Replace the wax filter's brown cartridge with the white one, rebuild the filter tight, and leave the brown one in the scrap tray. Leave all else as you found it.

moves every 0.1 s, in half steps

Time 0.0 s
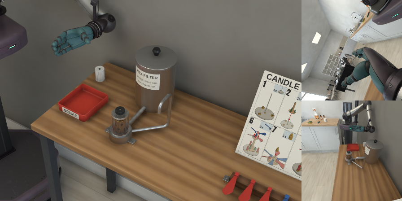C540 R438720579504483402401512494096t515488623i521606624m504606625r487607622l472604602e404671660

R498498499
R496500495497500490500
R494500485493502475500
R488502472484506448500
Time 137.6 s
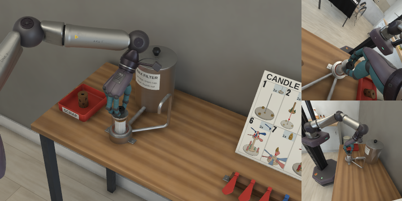C540 R482756535500600500440500420024t515526624i524565626m506566625r490543556l478542551e409695555

Rt500508498i499494498m500497498
R498498499500494500500t500502500i500499500m500499500
R498496499500474500500t500498500i500502500m500502500
R498496499500446500500t500496500i500503500m500503500
R498498499502408499500t500494500i499508500m500507500r500499501l500500501e414480526
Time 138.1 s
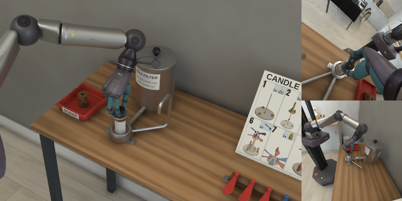C540 R482756535500600500454500411030t516523625i524569626m506569625r490543556l478542551e406694556

R498498499502374499500t500493500i499509499m500508500r500498503l500499504
R497496497500352500500t500496500i499506499m500505500r500497504l500499503
R497496497498342499500i500502500r500498506l501498505
R496496495498338499500i500499500r500500504l501500503
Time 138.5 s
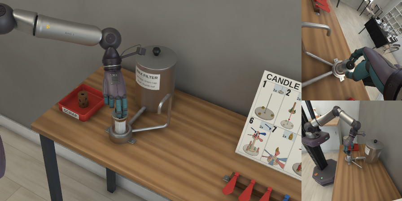C540 R482756535500600502529502404042t515518625i524576625m506575625r490540562l478540555e387686559

R496498495498338499500r500500503l500500503
R496498495497342497500r500500502l500500502
R496500495497346497500r500500502
R495500497499368496500r500500502
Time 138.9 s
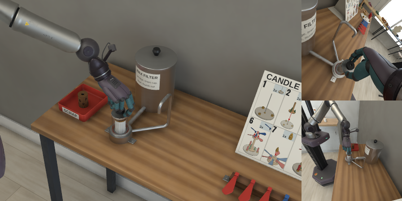C540 R482756535498600501587502450042t515518625i524575625m506575625r490540564l478540558e379664546

R495498497499394496500r500500502l501500501
R496496499500414494500
R498494501501426496500e561432369
R498494501501432498500l500499501
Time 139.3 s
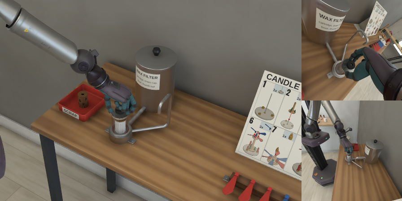C540 R481756535499600500600501507042t515518625i524575625m506575625r490540566l479540559e388647523

R499494498501436498500e566460372
R501494498501440498500
R501492496501444498500
R499492496501444498500e555490389
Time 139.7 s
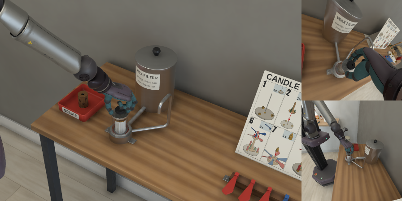C540 R481756535499600499592501539042t515518625i524575625m506575625r490540566l478539560e399641503

R499494498501446498500
R499494498502442499500e547504414
R499496498500428500500
R501496498502412499500
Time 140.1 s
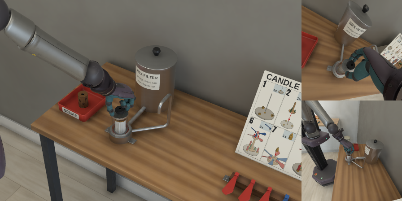C540 R481756535499600499573501568042t515518625i524575625m506575625r490540566l478539560e406641489

R502496499502396499500
R502496499504376499500
R499498498502358499500
R499498496502346499500
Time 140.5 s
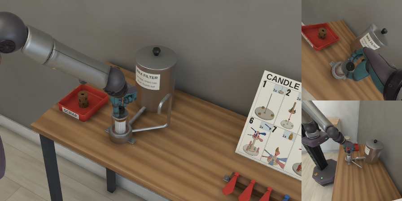C540 R482755535500600500513500599042t515518625i524575625m506575625r490540566l478539560e418647477

R500500494500342500500
R500502492501340502500e603588519
R500502494499340502500
R498502494498338501500
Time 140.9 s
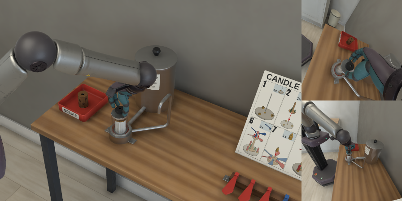C540 R482755535501600501432500573041t515518625i524575625m506575625r490540566l478539560e434660477

R499502496498344501500
R499502496496366501500
R498502499496396501500
R498500499496434501500
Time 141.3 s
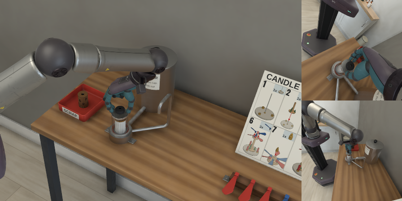C540 R482755535500600501401500511041t515518625i524575625m506575625r490540566l478539560e443671487

hold
hold
hold
hold
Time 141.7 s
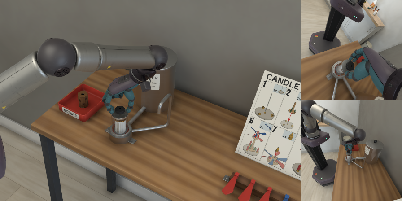C540 R482755535500600500400500502041t515518625i524575625m506575625r490540566l478539560e444672489

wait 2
Rt500505500i500496500m501495500
R498500499500502500500
Rt500505500i500496500m500495500
R499500498500504500500t499505500i500496500m500495500
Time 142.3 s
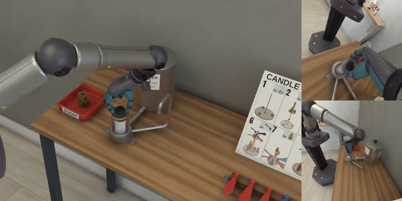C540 R482755535500600500400500502034t516522625i523571625m507571625r490540566l478539560e444672489

Rt499505500i500496500m500495500
R499498498500508500500t499500500i500496500m500495500
R498498499500524500500t500499500i500496500m499500500
R498498499500548500500i500496500m500500499
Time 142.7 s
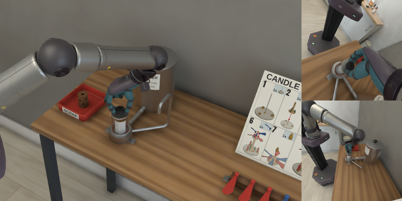C540 R482755535500600500400500507028t515524625i524567625m506567626r490540566l478539560e444672489

R499500498500586500500t500503499i500501500m500498499
R499498498500622500500t501508498i500499499m500496499r500500499l501500499
R499498498500646500500t501509498i499498499m500495499r500500497l501500497
R497498497502656499500t502509498i499495499
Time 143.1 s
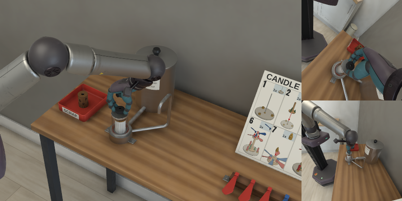C540 R482756535500600500420500560026t514525624i524567625m506566625r490540565l479539559e439665480

R497498497502660499500t502510498i499495499m500495498r500500497l501500497e408410459
R497498497502662499500t502512498i499494499r500500497l501501497
R497498497500662500500t502513497m500494498
R496498495500660500500t503514497r500500497l500500498
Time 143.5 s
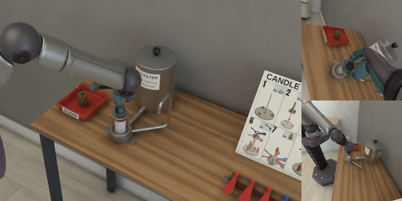C540 R482756535500600500495500600025t514525624i523566625m506565625r490540561l479540555e424651476

R496498495500646500500r500501497l500500498
R495498495501630498500l500500498
R495498495499614498500r500501497l500501498
R495498497499594498500
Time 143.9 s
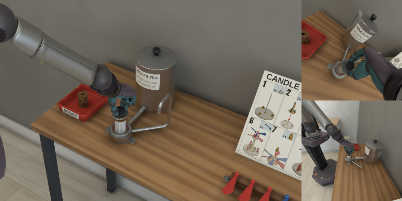C540 R482756535499600500565501576025t514527624i523567626m507566625r490541558l479540552e410643483

R495498497499576498500i499492498m499492498r500501498l500501499e442484584
R496498499501562498500
R496498499499556498500
R496498499500554500500t503511498m500492497r499501499l500501499e441506608
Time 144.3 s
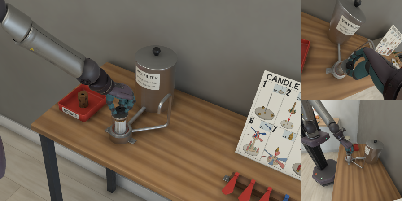C540 R482756535500600500589500545025t515527624i524567626m506566626r490542556l478541551e402641497

R496498499500556500500
R496498499500558500500e431526627
R496498499498562501500e427536632
R496498501498564499500
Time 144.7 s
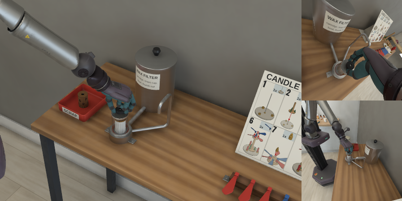C540 R482756535499600501599501514025t516527625i524567626m506566625r490542556l478542551e392644515

R496498501498566499500
R496498499498576499500e425584641
R496498501498598501500t500511497r500501500
R496496501498622501500
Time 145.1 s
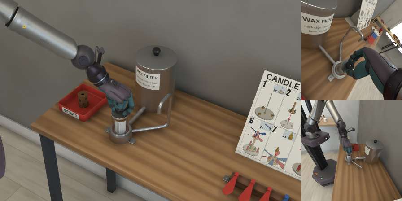C540 R482756534499600501596501473025t516527625i524567626m506566625r490543556l478542551e381655537

R497496503498640499500
R497496503496652499500
R496496501496658499500
R498498501498660501500
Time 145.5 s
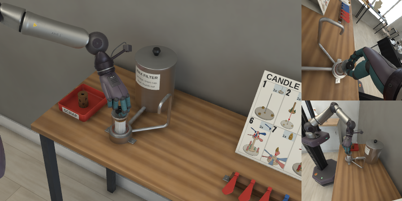C540 R482756535500600501547501412025t514526624i524567626m506566625r490543556l478542551e381681558

R498498501498660501500
R498498501499654502500
R498498499499634502500
R498498499501604504500e601534474
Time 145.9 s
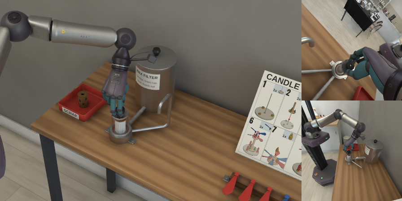C540 R482756535501600500465500406025t514526624i524566626m506566625r490543556l478542551e401693558

R498496499501564502500
R498496499501532502500
Rt502508498i499495498m500495498
hold
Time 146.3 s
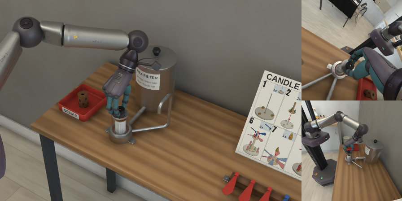C540 R482756535500600500440500420025t515526624i524566625m506566625r490543556l478542551e408695556

Rt502510498
Rt501511498i499493499m499494498
Rt500508498i500495499m500496498
Rt500502500i500498500m500499500
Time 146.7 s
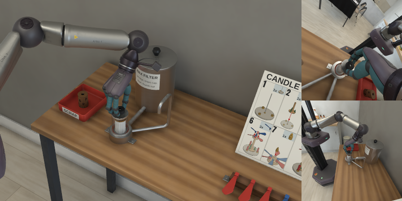C540 R482756535500600500440500420025t516526624i524567625m506566625r490543556l478542551e408695556

R499498498500494500500t500498500i500501500m500501500
R499498498500474500500t500496500i499504500m500503500
R499498498500444500500t500495500i499506500m500507500
R498498499502406499500t500494500i500507500m500508500r500499502l500499501
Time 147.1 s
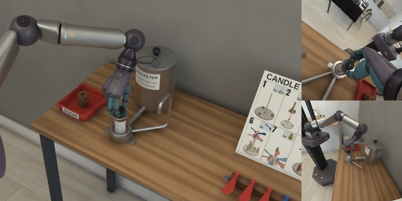C540 R482756535500600500455500410035t515521625i523572626m506571625r490543556l478542551e406695557

R498498499500374500500t500496500i500504500r500498506l501498505
R497496497500352500500m500502500r500499504l500498504e364444513
R497496497498342499500r500499506l501499506
R497496497498340499500r500499505
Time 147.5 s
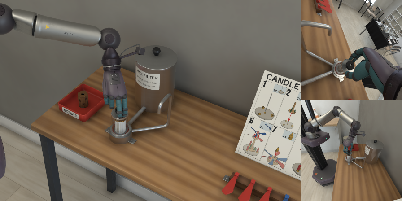C540 R482756535499600501532502405041t515519625i523575626m506575625r490541562l478539556e386686559

R497498497498340499500l501500504
R496500495498344499500t500501500
R496502495499350496500r500500501
R497500497501374496500
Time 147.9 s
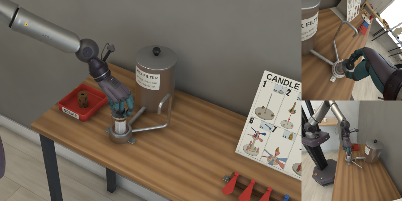C540 R482756535498600500592502462041t515519625i523575626m506574625r490540566l479539559e378664546

R498496499501398496500
R498494501501418496500
R498494499501428496500e567430365
R499494498501432498500
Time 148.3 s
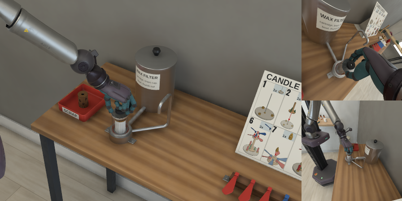C540 R481757535499600499600501508040t515519625i523575626m506574625r490541566l479539559e388647523

R499494496501438498500e568458369
R501492498501442498500
R499492498501444498500e559482384
R499494498502444499500e555492391
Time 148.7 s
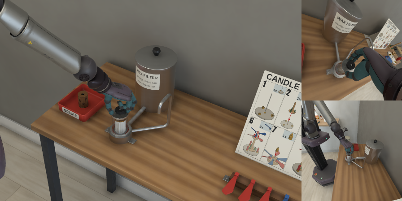C540 R481756535500600499593501536040t515519625i523575626m506574625r490541566l479539559e399641503

R499494498502444499500
R499494498502440499500e548506412
R499496498502426499500
R501496498502410499500
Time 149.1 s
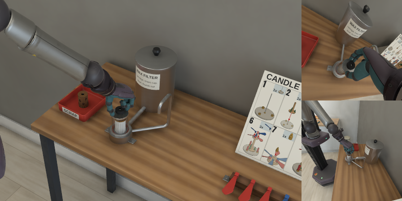C540 R481756535499600499576501565040t515519625i523575626m506574625r490541566l479539559e406641488

R502496499502394499500
R502496499502374499500
R499498498502358499500
R501498496502346499500
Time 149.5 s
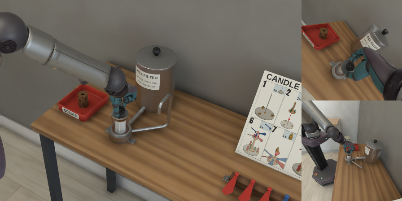C540 R482755535500600499511500599040t515519625i523575626m506574625r490540566l479539559e419647477

R500500492502342499500
R500502492501340502500
R498502494499340502500
R498502494498338501500
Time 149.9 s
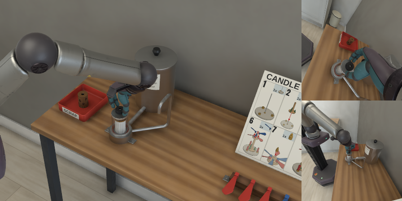C540 R482755535501600501430500572040t515519625i523575626m506574625r490540566l479539559e435661477

R499502496496346501500e563580578
R499502496496368501500
R499502498496400501500
R498502499496438501500
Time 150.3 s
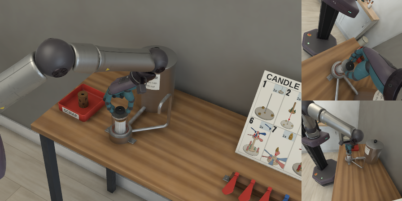C540 R482755535500600501401500511040t515519625i523575626m506574625r490540566l479539559e443671487

R498500499
hold
hold
hold
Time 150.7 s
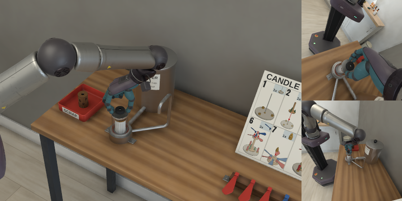C540 R482755535500600500400500502040t515519625i523575626m506574625r490540566l479539559e444673489

Rt500503500i500497500m500497500
Rt500506500i500494500m500495500
R498500499500502500500m500495500
R498500499500504500500t499505500i500494500m500495500
Rt499502500i500494500m500495500
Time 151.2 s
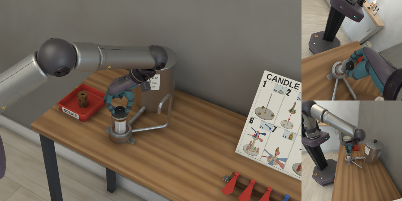C540 R482756535500600500400500503030t515524625i523568626m506569625r490540566l479539559e444673490

R499498498500508500500t499500500i500494500m500495500
R499498498500524500500i500499500m500495500
R499498498500548500500t500506499i500498499m500499499
R499500498499586498500t501511497i500495498m500497498r500500498l500500499
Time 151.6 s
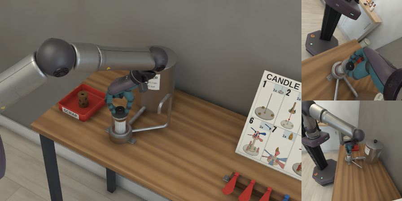C540 R482756535500600500401500514027t514524625i524566626m506566626r490540566l479539559e443672488

R499500498499622498500t502516496i499493498m500495497r500500497l500500497
R498498499502646499500i499492498m500493498
R497498497502656499500r500500497
R497496497502660501500r500500497l501501498
